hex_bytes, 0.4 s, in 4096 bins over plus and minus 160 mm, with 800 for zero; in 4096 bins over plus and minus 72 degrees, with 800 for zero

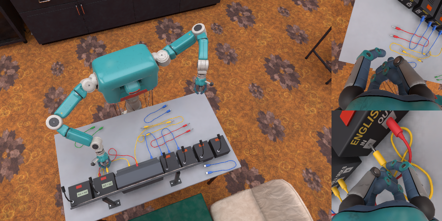R -401 1626 401, 19 83 -52, -28 55 78, 0, tips 0 18 96, 7 0 121, 0 -16 69, -8 0 121. L 258 1366 863, 1 91 -42, 0 -42 -91, 0, tips 0 -18 96, 12 0 123, 0 16 68, -12 0 123. Base. Camera 1659, 1 88 47, 100 -1 0

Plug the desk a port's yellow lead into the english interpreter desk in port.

80A71F88D800800800FFF8008008008008008008008008008008008007FE7FD7FD800800800FFF800800800800800800800800800800800800800800800
